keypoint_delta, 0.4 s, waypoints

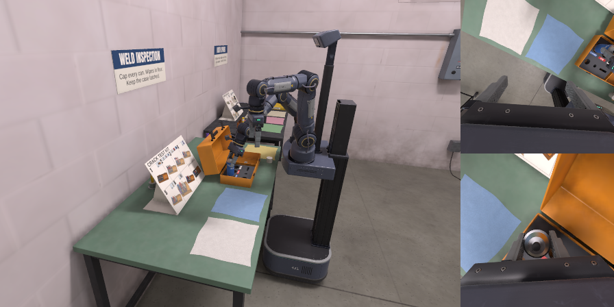R 12 679 1396, -37 91 -19, -46 0 89, 44. L 115 402 1077, 0 100 0, -13 0 99, 110. Base. Camera 804, 1 40 92, 100 -2 0

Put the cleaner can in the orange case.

R501509499496500506502500495 L500500500
